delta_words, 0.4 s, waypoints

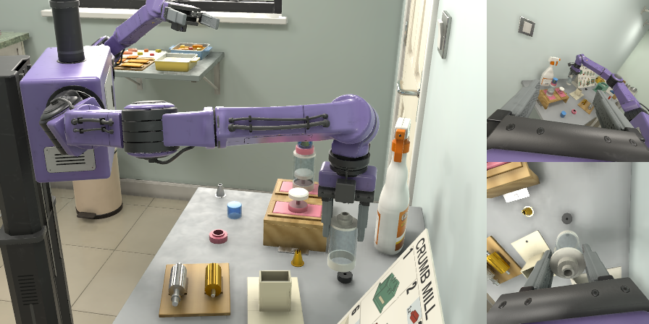R 180 522 877, 1 100 -1, 97 -1 -26, 50. L -119 259 1517, 58 7 -81, -79 -21 -58, 94. Base. Camera 662, 0 40 91, 100 0 0

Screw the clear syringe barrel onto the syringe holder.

R left 22 up 68 away 74 ccw 31 close 3 L right 0 B500500500
